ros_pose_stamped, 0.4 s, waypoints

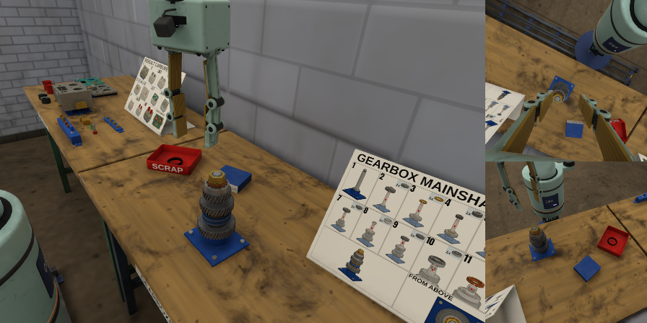R 463 -159 329, 1 0 -100, -32 95 -1, 70. Camera 168 -640 578, 58 65 -50, 76 -64 5
pose: {position: {x: 0.4634, y: -0.1586, z: 0.3288}, orientation: {x: -0.160, y: 0.987, z: -0.003, w: 0.007}}
gripper: {position: 0.0698}

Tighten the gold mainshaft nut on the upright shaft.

pose: {position: {x: 0.4621, y: -0.1580, z: 0.3296}, orientation: {x: -0.160, y: 0.987, z: 0.000, w: 0.000}}
